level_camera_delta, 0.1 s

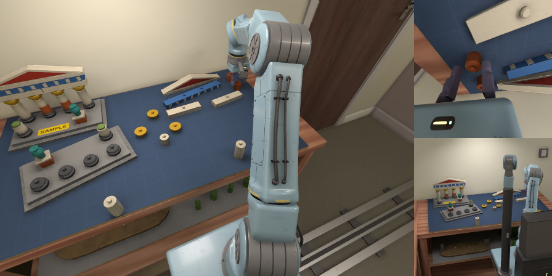R 111 459 706, 0 100 0, -92 0 -38, 40. Base. Camera 505, 0 75 66, 100 0 0

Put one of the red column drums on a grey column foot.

R500514500500500500500
